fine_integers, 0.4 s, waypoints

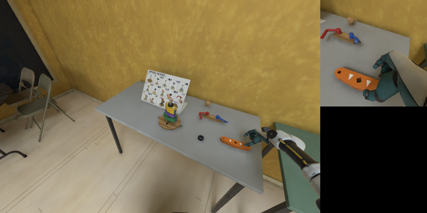R 412 -659 79, 31 38 -87, 77 -63 0, 39, tips 15 10 124, 15 84 125, 6 44 74, -10 40 66, -21 39 59. Base. Camera 81 -28 722, 76 -19 -62, -24 -97 0
41174,-65898,7886,-25753,-12204,-6691,3890,1502,972,12410,1492,8359,12529,632,4366,7376,-968,4048,6552,-2129,3897,5922,0,0,0

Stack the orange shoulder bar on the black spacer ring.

43160,-63525,2532,-25670,-12307,-6683,3216,1500,1619,12435,1490,7673,12528,632,4366,7476,-968,4048,6652,-2123,3971,5951,-2,-2,-2
